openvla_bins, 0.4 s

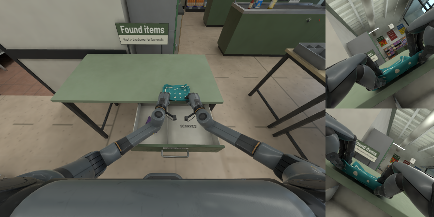R 167 -66 751, -19 -11 98, -4 -99 -12, 0, tips 16 34 125, 24 51 125, 6 50 126, -13 48 121. L 36 -72 751, 21 -12 97, -7 99 13, 0, tips 17 -35 124, 24 -50 125, 6 -49 126, -13 -48 121. Base. Head 0 54. Camera 1454, 0 -58 -81

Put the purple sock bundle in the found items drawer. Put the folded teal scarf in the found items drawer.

128 119 120 120 128 128 0 133 156 111 127 111 118 128 119 122 128 128 128 129 118 119 122 127 129 0 131 114 117 127 137 122 128 132 125 128 128 128 128 128 128 128 128
